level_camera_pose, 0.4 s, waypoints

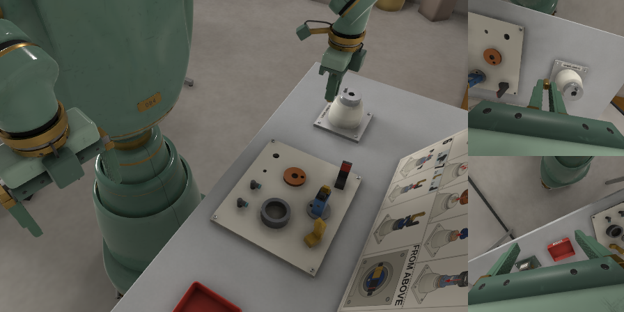R -215 409 287, 0 100 0, 70 0 71, 110. L 221 508 648, 1 100 0, 52 0 85, 13. Base. Camera 635, 0 74 67, 100 0 0
R446602322500600500570500571110 L555627412501600500552500585013 B500500500

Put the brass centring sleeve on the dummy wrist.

L572625423500600500552500585000
